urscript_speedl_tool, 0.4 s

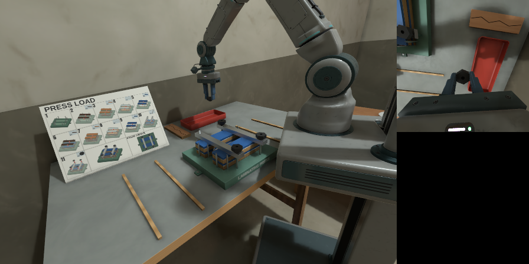R 36 231 916, 0 100 0, -75 0 66, 30. Base. Camera 404, -4 42 91, 99 10 0

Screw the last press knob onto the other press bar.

speedl(in_tool([0.125, -0.062, -0.001, 0.00, 0.00, -0.48]), a=5)
rq_move(217)
set_base([0.000, 0.000, 0.000])
